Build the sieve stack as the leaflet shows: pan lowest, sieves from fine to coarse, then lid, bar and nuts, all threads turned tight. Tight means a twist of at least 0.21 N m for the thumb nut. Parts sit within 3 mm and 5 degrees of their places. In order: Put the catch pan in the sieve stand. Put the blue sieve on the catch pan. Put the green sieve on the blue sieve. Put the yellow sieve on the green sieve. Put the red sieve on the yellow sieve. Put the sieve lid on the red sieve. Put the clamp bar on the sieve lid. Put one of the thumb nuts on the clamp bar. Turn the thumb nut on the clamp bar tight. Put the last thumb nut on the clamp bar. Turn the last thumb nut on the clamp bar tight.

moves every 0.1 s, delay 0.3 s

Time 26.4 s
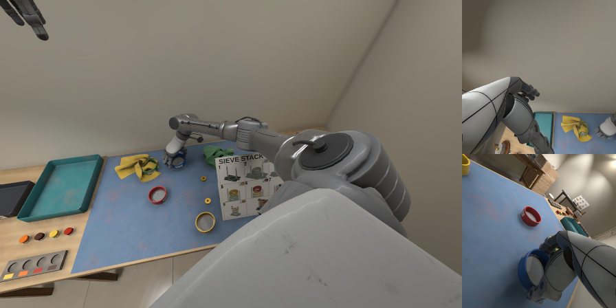C552 R433679388490599511428501431074t512508634i525598635m507599635r489593631e526603357 L403526359500600500569500427104t509510633i525388635m506387635r489387631e389509263 E457552

R550477497499511500500t501523498
R554482497499512500500t501523498
R555483497499512500500t501523498
R556484496499512500500t501523498
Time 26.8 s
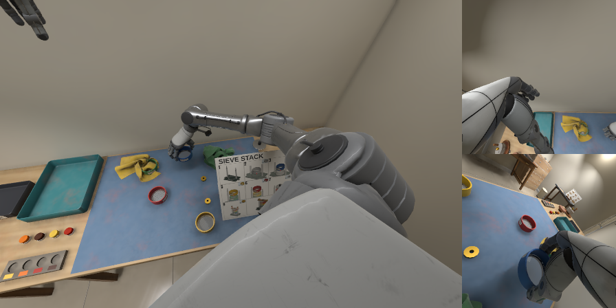C552 R447665387492599512419501441074t512508634i525598635m507599635r489593631e550600359 L402526359500600500569500427104t509510633i525388635m506387635r489387631e388509263 E457552

R555484496499513500500t501523498
R555482496499514500500t501523498e554476488
R554481496499515499500t501523498
R553479497499516499500t501523498
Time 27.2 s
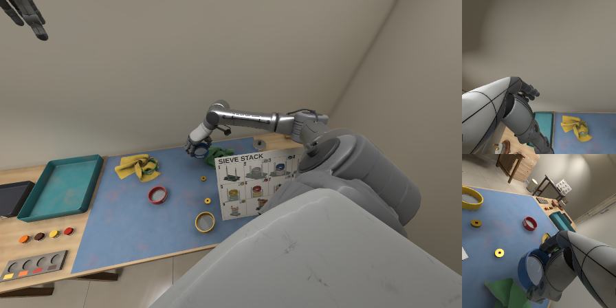C552 R470658386494599513410500456074t512508634i525598635m507599635r489593631e575594355 L402526359500600500569500427104t509510633i525388635m506387635r489387631e388509262 E457552

R553479497499517500500t501523498
R553477497500517500500t501523498
R553477496500518499500t501523498
R553477497500519499500t501523498
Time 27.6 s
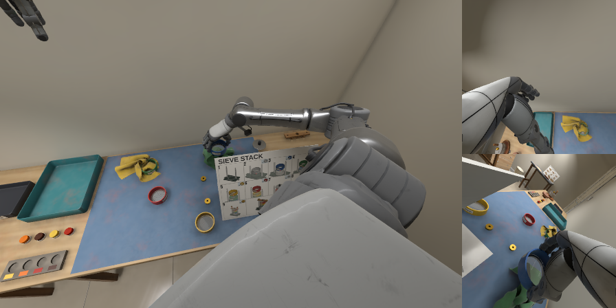C552 R491651386497599513403500477074t512508634i525598635m507599635r489593631e597582349 L402526359500600500569500427104t509510633i525388635m506387635r489387631e388509263 E457552

R553478498500519500500t501523498e536464471
R553479498500520500500t501523498
R554481499500521499500t501523498
R554483500500522499500t501523498
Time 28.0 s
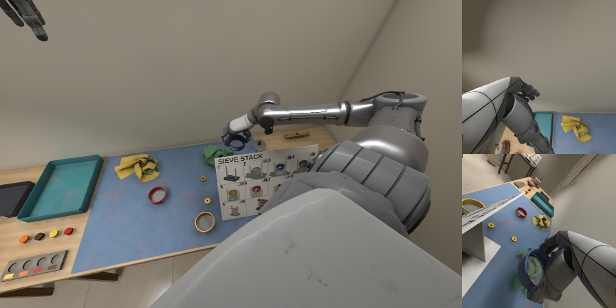C552 R513641385500599514400500502074t512508634i525598635m507599635r489593631e614565338 L402526359500600500569500427104t509510633i525388635m506387635r489387631e387509263 E457552

R555485502500522499500t501523498
R558487504500523499500t501523498
R558490505500523499500t501523498
R558495506500523499500t501523498
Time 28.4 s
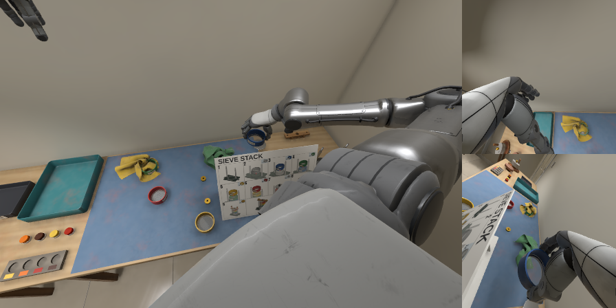C552 R532635385503599513404499527074t512508634i525598635m507599635r489593631e624558325 L402526359500600500569500427104t509510633i525388635m506387635r489387631e387509263 E457552

R558499508500523499500t501523498e510519463
R558503510500521498500t501523498e506531464
R558507510500520498500t501523498e503529469
R557511511500518499500t501523498
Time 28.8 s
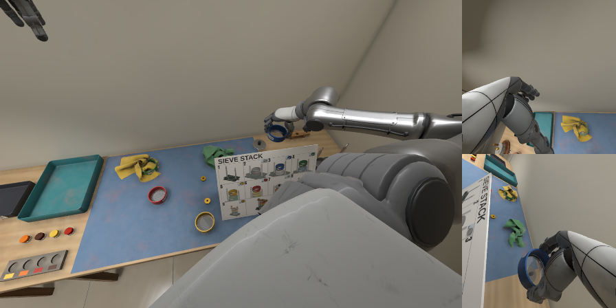C552 R557631388507599511419499559074t512508634i525598635m507599635r489593631e634563303 L402526359500600500569500427104t509510633i525388635m506387635r489387631e387509263 E457552

R556514512501516499500t501523498
R554517512501513499500t501523498
R554521510500512499500t501522498
R552525507500511499500t501522498
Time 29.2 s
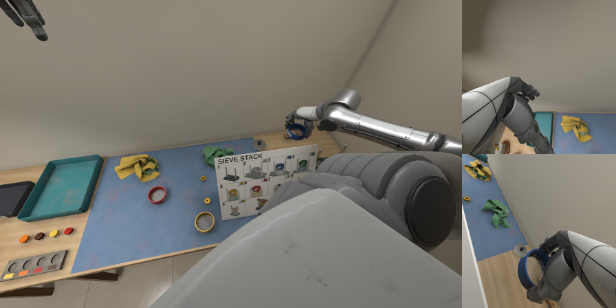C552 R580634393510599508438500578074t512508634i525598635m507599635r489593631e635570293 L401526359500600500569500427104t509510633i525388635m506387635r489387631e387509263 E457552

R550528504501510499500t501523498
R546533497501509499500t501523498
R541537490500509499500t501523498
R534541480500508499500t501522498
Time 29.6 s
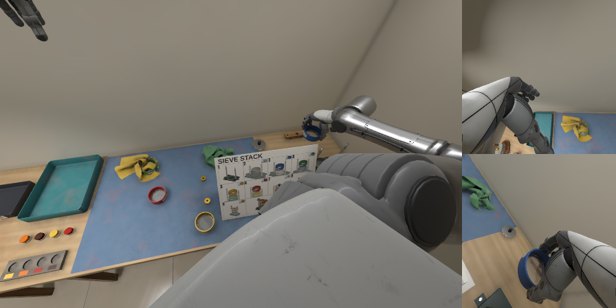C552 R601643397511599506451500587074t512508634i525598635m507599635r489593631e634574290 L401526359500600500569500427104t509510633i525388635m506387635r489387631e387509263 E457552

R526543474501508499500t501522498
R517543471501508499500t501523498
R511540472501508499500t501523498
R505531480500507499500t501523498
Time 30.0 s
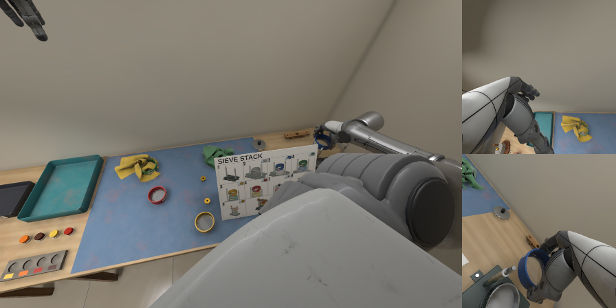C552 R617658392513599505461500592074t512508634i525598635m507599635r489593631e632583282 L401526359500600500569500427104t509510633i525388635m506387635r489387631e387509263 E457552

R502521488500506499500t501522498
R500510495t501522498
Rt501523498
R500499499t501523498
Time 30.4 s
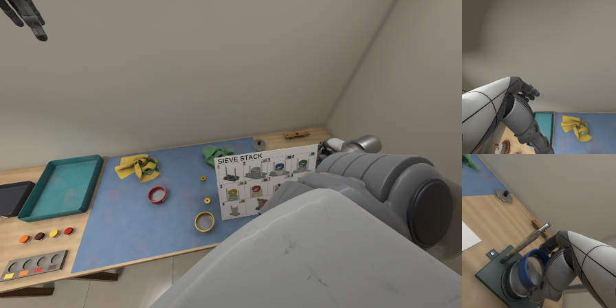C552 R621673384514599504471500596074t512508634i525598635m507599635r489593631e626595275 L401526360500600500569500428104t509510633i525388635m506387635r489387631e387509263 E457552

Rt501522498
R500499498t501522498
R501502498t501522498
R502506497t501523498
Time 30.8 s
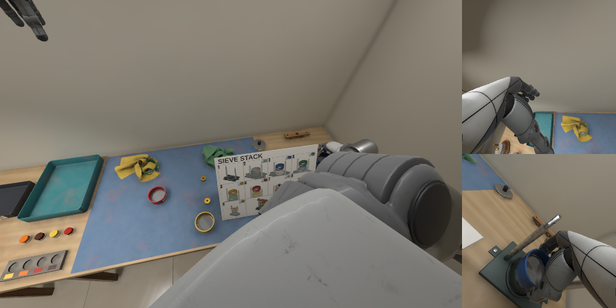C552 R621675383515599504473500596074t512508634i525598635m507599635r489593631e626596274 L401526360500600500569500427104t509510633i525388635m506387635r489387631e387509263 E457552

R502508498t500523498
R501507498t500517499i499489501m500494500
R500504499t500506500i499496500m500498500
Rt500499500i500501500m500501500
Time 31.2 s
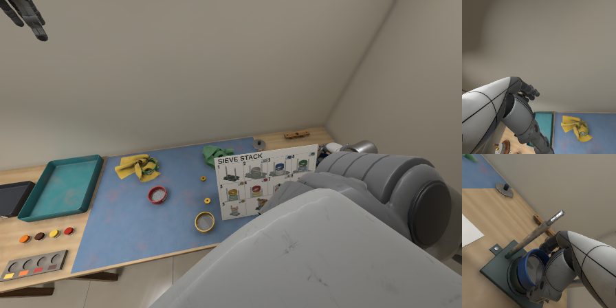C552 R621678383515599504473500596074t512508634i525598635m507599635r489593631e625597274 L401526360500600500569500428104t509510633i525388635m506387635r489387631e387509263 E457552

Rr500501500
Ri500501500m500501500r500502500
Rt500499500m500501500r500502500
Rt500497500i500503500m500503500r500504500
Rt499492500i500505500m500506500r500508500
Ri500504500m500504500r500508500
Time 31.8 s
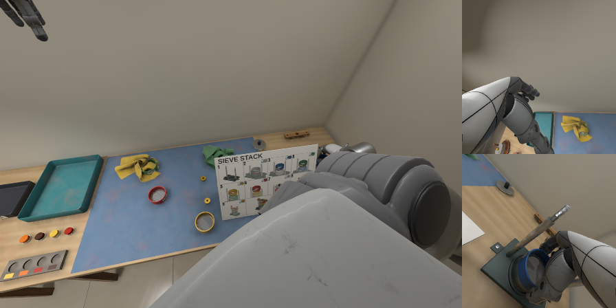C552 R621679383515599504473500596078t511506634i525600635m507601635r489594631e625598275 L401526360500600500569500428104t509510633i525388635m506387635r489387631e387509263 E457552

Rt499496500i499500500m500501500
Rm500498500
Rt500501500i500499500
hold
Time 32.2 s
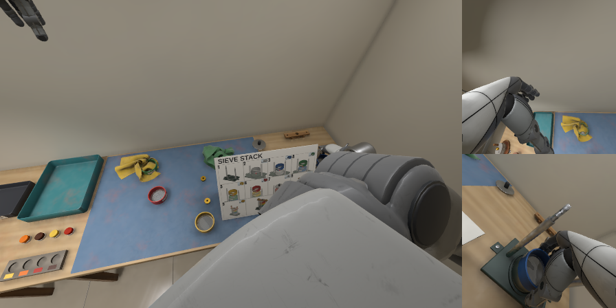C552 R621679383515599504473500596090t510498634i525605635m507605635r489602631e625598275 L401526360500600500569500427104t509510633i525388635m506387635r489387631e387509263 E457552

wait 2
R500489499
R499478499t500498500i500501500m500501500r500502500
R496467499500499501500
R491460499499499502500
R481453502498498503500
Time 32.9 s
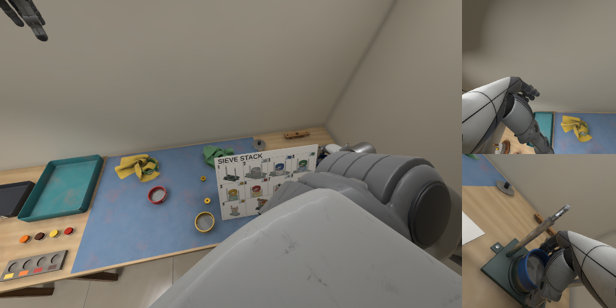C552 R621676383515599504473500596088t510499634i525604635m507604635r489603631e626596274 L401526360500600500569500428104t509510633i525388635m506387635r489387631e387509263 E457552

R471452504498497504500
R465452506497497505500
R462454506497497506500
R460456506497497506500e505484518
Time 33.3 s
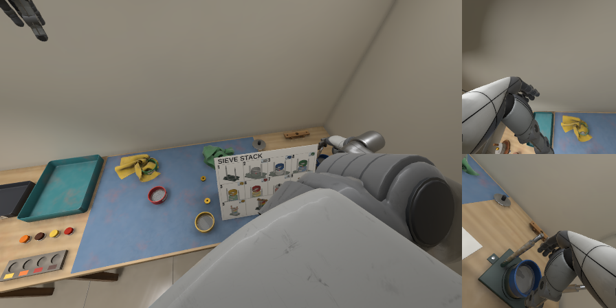C552 R617663383513599503472501596091t510497634i525604635m507604635r489605631e630588274 L401526360500600500569500428104t509510633i525388635m506387635r489387631e387509263 E457552

R459458506497497506500e499500518
R457458506497497506500e497503522
R455460506497498505500
R454462507497498505500
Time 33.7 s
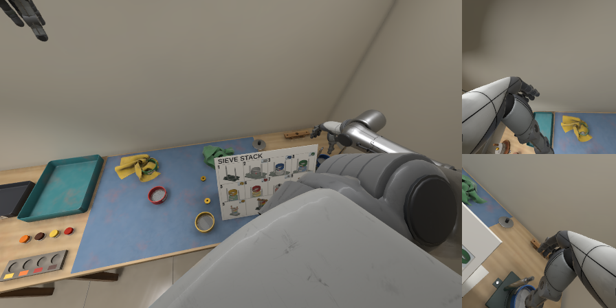C552 R600642386505600499467502594091t510497634i525605635m507604635r489605631e633580280 L401527360500600500569500427104t509510633i525388635m506387635r489387631e387509263 E457552

R452464507497498505500
R451466507497498504500
R450467507498499503500
R449470506499499503500
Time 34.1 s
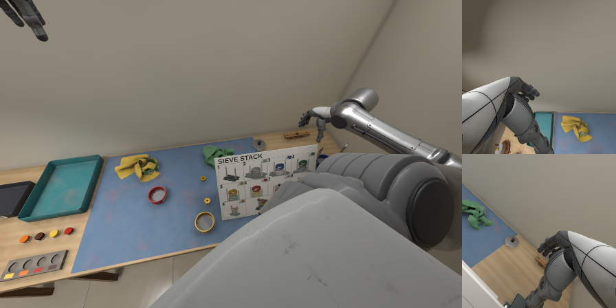C552 R584628389499600496464503593091t510497634i525605635m507604635r489605631e633579288 L401526360500600500569500428104t509510633i525388635m506387635r489387631e387509263 E457552

R447472505499499502500
R446476504499500501500
R445478503500501501500
R443481501
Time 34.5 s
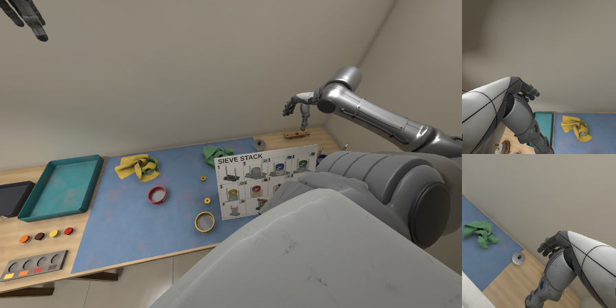C552 R561614392494600492462505593091t510497634i525605635m507604635r489605631e630574307 L401527359500600500569500428104t509510633i525388635m506387635r489387631e387509263 E457552

R443483499500502501500
R442485496500503501500
R442487495500503501500
R441489493500503501500
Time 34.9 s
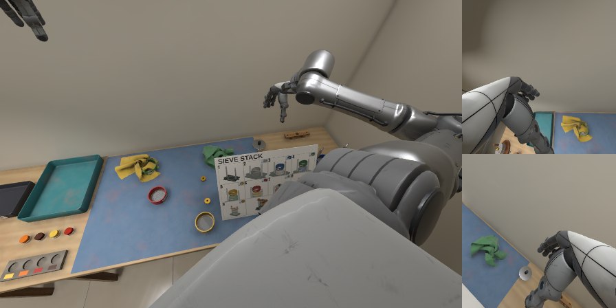C552 R538606393494599492463505593091t510497634i525605635m507604635r489605631e622568326 L402527359500600500569500428104t509510633i525388635m506387635r489387631e387509263 E457552

R441491491501504501500
R442494490501504501500
R442497488500504501500
R441500487500504501500
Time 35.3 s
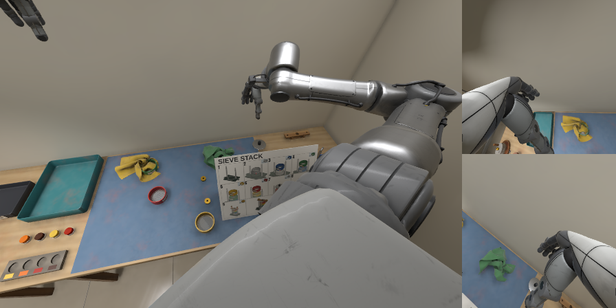C552 R514602392493599492468506595091t510497634i525605635m507604635r489605631e608558345 L402526359500600500569500428104t509510633i525388635m507387635r489387631e387509263 E457552

R441502485500503501500
R441505484500502501500e436534528
R442508482500502501500e436529522
R444512482
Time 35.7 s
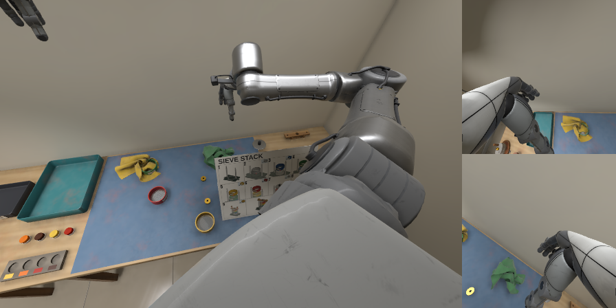C552 R493601388493599493474505596091t510497634i525605635m507604635r489605631e592564358 L402526359500600500569500428104t509510633i525388635m506387635r489387631e388509263 E457552

R445516481
R447520482501500500500
R447522483501499500500
R449525485501498500500
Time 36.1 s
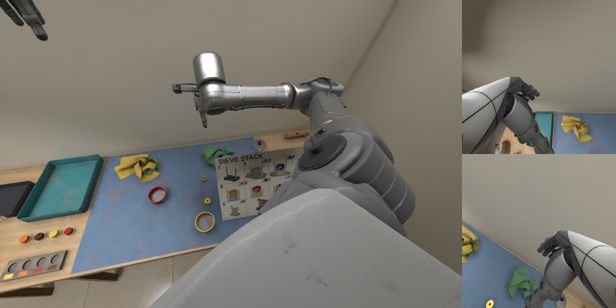C552 R467605381492599493477505597091t510497634i525605635m507604635r489605631e560579368 L402526359500600500569500428104t509510633i525388635m506387635r489387631e388509263 E457552

R450528486501496499500
R451531488501493499500e457512494
R452532491502491498500
R453535494502490498500
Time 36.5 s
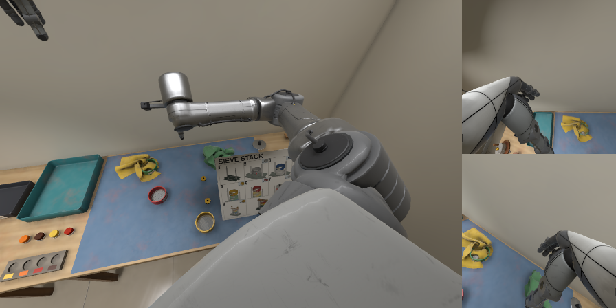C552 R446615375493600493475505597091t510497634i525605635m507604635r489605631e538588367 L402526359500600500569500428104t509510633i525388635m506387635r489387631e388509263 E457552

R454537497502488497500e463514487
R456538501503485497500e466513486
R457539504504483497500e468509487
R460541505505482497500e470505488
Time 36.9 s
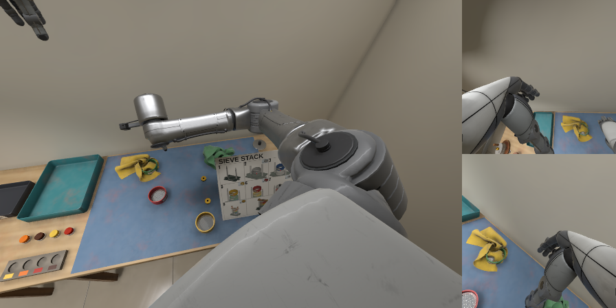C552 R428628372498600495465504594091t510497634i525605635m507604635r489605631e526591364 L402526359500600500569500428104t509510633i525388635m506387635r489387631e388509263 E457552

R463541507505481498500e471504488
R467541508505481498500e474504487
R471540508504480498500
R475539508504480499500
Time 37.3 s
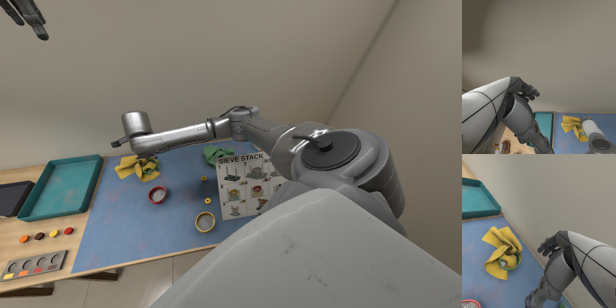C552 R409646374506600500443503582091t510497634i525605635m507604635r489605631e509595358 L403526359500600500569500428104t509510633i525388635m506387635r489387631e389509263 E457552

R479538508504480500500
R484539506504480501500
R489538505503481501500
R495531504502484501500
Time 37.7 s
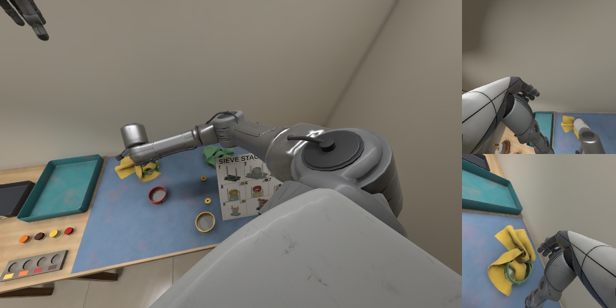C552 R397663378509599508422502563091t510497634i525605635m507604635r489605631e499596352 L403526359500600500569500428104t509510633i525388635m506387635r489387631e389509263 E457552

R499521502501489501500
R502511501500494501500
hold
R502500500500500501500
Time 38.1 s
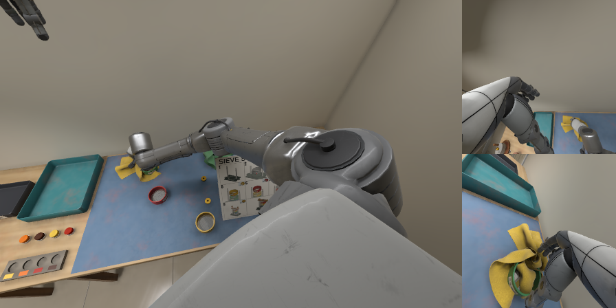C552 R392677380507599514409501542091t510497634i525605635m507604635r489605631e494599348 L403526359500600500569500428104t509510633i525388635m506387635r489387631e389509263 E457552

hold
hold
hold
hold
